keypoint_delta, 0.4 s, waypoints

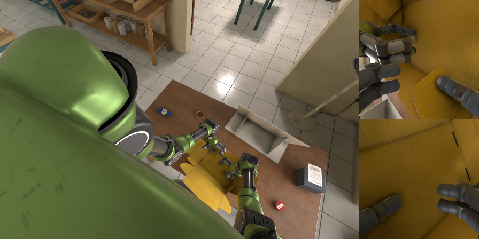R 278 1011 198, -47 83 29, -34 -48 81, 45, tips 0 -31 129, 12 31 131, -12 31 131. L 258 970 281, 50 62 -60, -49 78 39, 47, tips 0 32 129, 12 -31 131, -12 -32 130. Base. Camera 1810, 0 88 48, 100 0 0

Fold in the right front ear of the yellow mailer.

R500506498503506493495492512t500487504i500500500m500500500 L515513510510481481510483503t500500500i500500500m500500500 B500500500
